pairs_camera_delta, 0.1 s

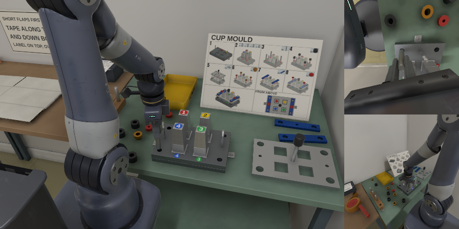R -48 56 867, 6 80 60, 1 -60 80, 15. Base. Camera 681, -5 -79 -61

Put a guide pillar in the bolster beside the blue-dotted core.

position x=+1 y=+7 z=+6 rotation rx=+0.1 ry=+0.0 rz=+0.0 grip=-15
